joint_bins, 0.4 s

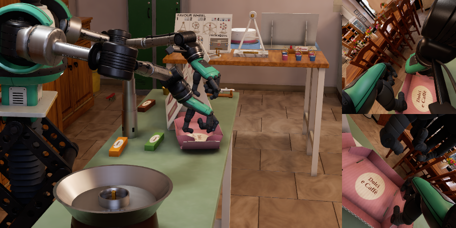R joints 85 25 -104 88 47 -61 74, 553 -38 893, -3 -6 -100, 100 7 -4, 27, tips 16 18 107, 16 76 107, 6 44 75, -10 40 66, -21 39 60. L joints 69 29 -64 83 67 -63 1, 578 34 995, -1 0 -100, -69 72 0, 27, tips 16 -18 106, 16 -77 108, 6 -43 74, -10 -40 66, -21 -39 60. Torso joints 319. Camera 351 -1726 1454, 6 96 -28, 100 -6 0

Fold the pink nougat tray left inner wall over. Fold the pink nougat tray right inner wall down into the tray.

118 123 127 124 112 121 152 72 128 128 128 128 128 128 128 128 128 128 128 128 128 128 128 128 129 128 129 128 128 128 72 128 128 128 128 128 128 128 128 128 128 128 128 128 128 128 128
